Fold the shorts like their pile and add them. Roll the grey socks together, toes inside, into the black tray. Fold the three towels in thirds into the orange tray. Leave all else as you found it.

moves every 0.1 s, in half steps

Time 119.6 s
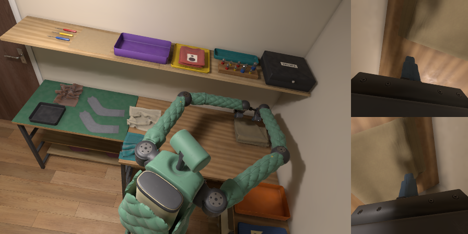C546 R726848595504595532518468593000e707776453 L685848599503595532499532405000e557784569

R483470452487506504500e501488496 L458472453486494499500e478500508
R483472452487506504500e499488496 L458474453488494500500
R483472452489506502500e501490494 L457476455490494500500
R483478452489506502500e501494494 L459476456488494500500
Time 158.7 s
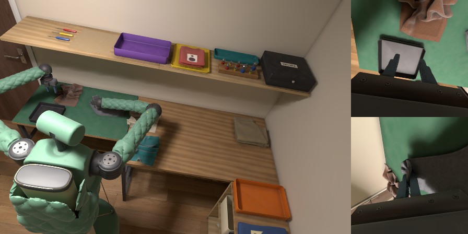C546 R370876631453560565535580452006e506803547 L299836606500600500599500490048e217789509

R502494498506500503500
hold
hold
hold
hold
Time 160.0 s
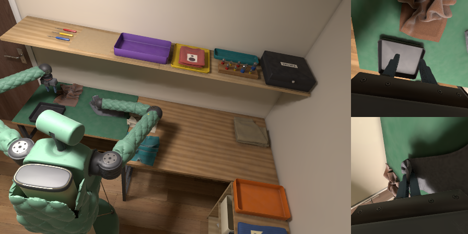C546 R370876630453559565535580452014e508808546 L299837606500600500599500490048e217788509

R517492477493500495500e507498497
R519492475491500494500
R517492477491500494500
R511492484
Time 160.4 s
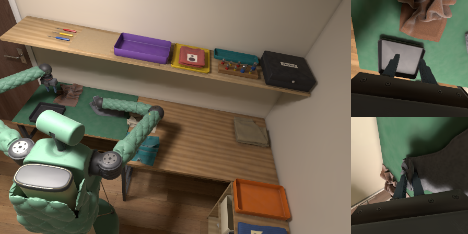C546 R373875626455564562538576448016e511805545 L299836606500600500599500490048e217788509

R506496491496500497500
R503498494
hold
hold
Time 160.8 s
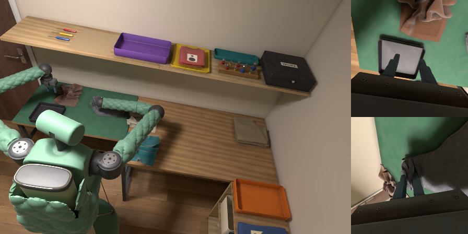C546 R374875625456567560539575446016e511804545 L299837606500600500599500490048e217788509

R502496498
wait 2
R500494498496500497540
R503488496493500495540
R503480496487500492540
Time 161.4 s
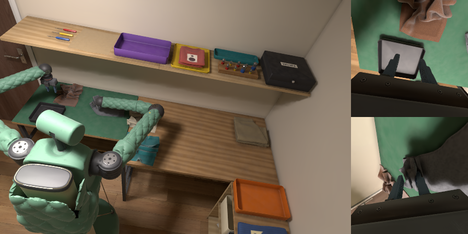C546 R374874625457568559540573445030e510801545 L299836606500600500599500490048e217788509

R503476494480500486529
R503476494475500481500e454430520
R503476494473500481500e450434519
R503478496471500478500
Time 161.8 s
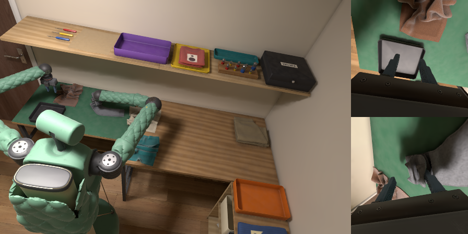C546 R375870624465581548547559435070e503786548 L299836606500600500599500490048e217787509

R505488497471500478500
R500490498471500478500
R498490502471500478500
R495488503471500480500
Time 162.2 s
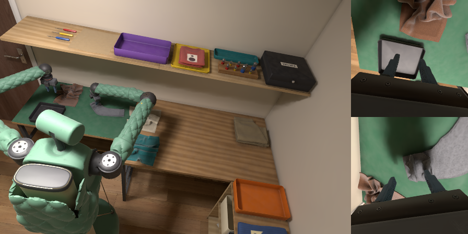C546 R375868625481595526556532424070e493780552 L299836606500600500599500490048e217787509

R495490505471500480500e423500522
R494492509471500478500e414508523
R492490511471500478500e410516522
R492494509475500481500
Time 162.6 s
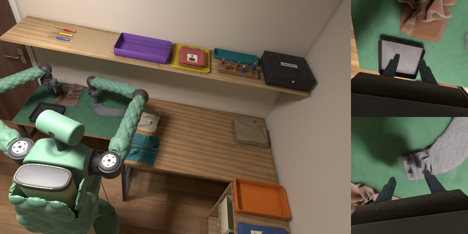C546 R373866627496600505559506419070e478780556 L299837606500600500599500490048e217787509

R492492509479500484500
R497496507484500489500
R499496504491500492500
hold
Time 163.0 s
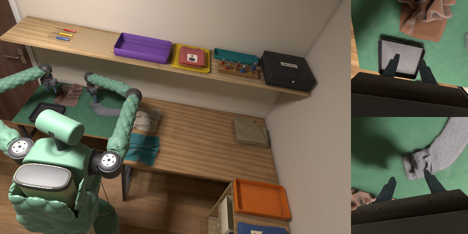C546 R371866629506599492559490420070e467781557 L299837606500600500599500490048e217787509

hold
hold
hold
R503502496500500500492
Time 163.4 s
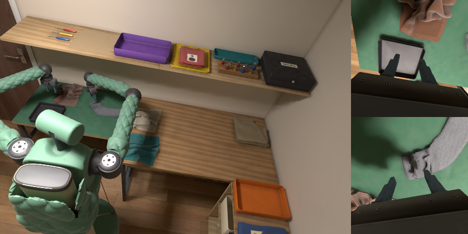C546 R371866629506599492559490420070e467781558 L299836606500600500599500490048e217787509

R505508493
R510518488502500502492
R515528486504500503500
R512536490504500503500e500528502
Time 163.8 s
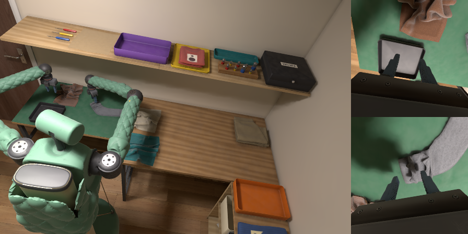C546 R374872627505600493559491420054e470783557 L299836606500600500599500490048e217787509

R505540493e487530504
R503536496502500500500
R501534496
R500522498
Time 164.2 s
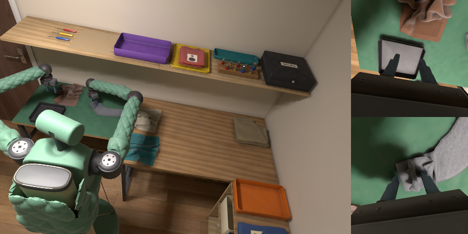C546 R374880626505600494559492420055e470787558 L299837606500600500599500490048e217788509

R502512498
R502502498
hold
R502502498
hold
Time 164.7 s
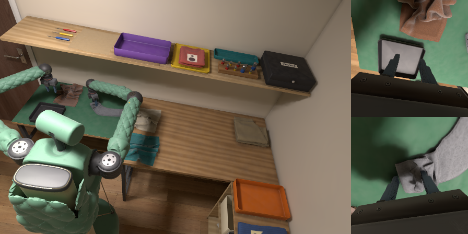C546 R374880626505600494559492420055e470788558 L299836606500600500599500490048e217788509

hold
R508502491494500497492
R513502484487500492500
R514500480484500489500
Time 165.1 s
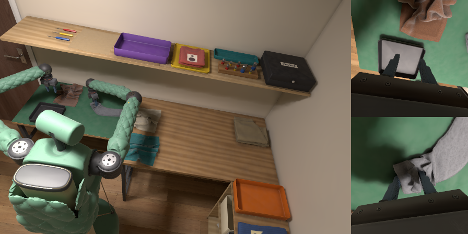C546 R375880625509599488559485420047e468789558 L299837606500600500599500490048e217788509

R514502478484500489492
R514504482489500492500
R508504487495500495492
hold
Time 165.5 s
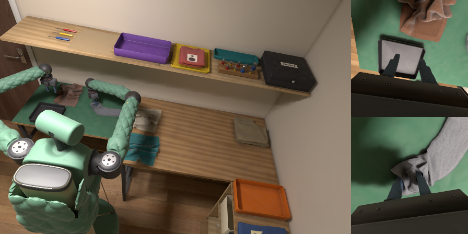C546 R376880623513598483558479421033e467789558 L299836606500600500599500490048e217787509

R505504495498500500492
hold
R505502497498500498492
hold
